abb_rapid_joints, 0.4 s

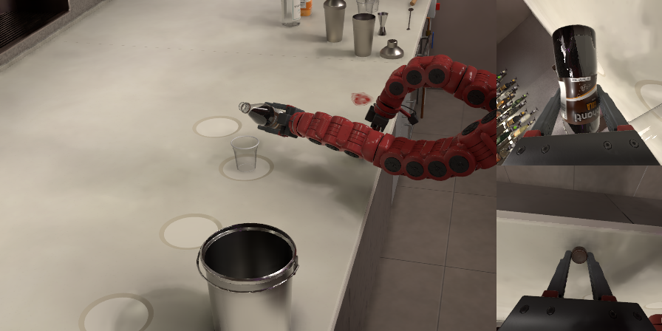R joints -69 25 16 8 11 -29 -5, 594 325 26, 26 27 -93, -71 70 0, 30. L joints 40 16 -3 14 42 -11 11, 811 527 102, 96 21 -17, -26 50 -83, 59. Torso joints 628. Camera -904 1439 1028, 78 -39 -49, -47 -88 -5
T_ROB_R: MoveAbsJ [-68.6,24.8,16.3,8.3,10.9,-29.2,-5.0], vmax, fine, tool0;
T_ROB_R: g_MoveTo 30.4;
T_ROB_L: MoveAbsJ [39.7,16.3,-3.4,13.5,42.2,-10.8,11.1], vmax, fine, tool0;
T_ROB_L: g_MoveTo 59.4;
Set_torso [628.1];

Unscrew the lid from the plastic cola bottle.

T_ROB_R: MoveAbsJ [-68.6,24.6,16.3,8.3,11.0,-29.0,-4.8], vmax, fine, tool0;
T_ROB_R: g_MoveTo 55.1;
T_ROB_L: MoveAbsJ [39.7,16.3,-3.3,13.6,42.0,-10.9,11.4], vmax, fine, tool0;
T_ROB_L: g_MoveTo 54.4;
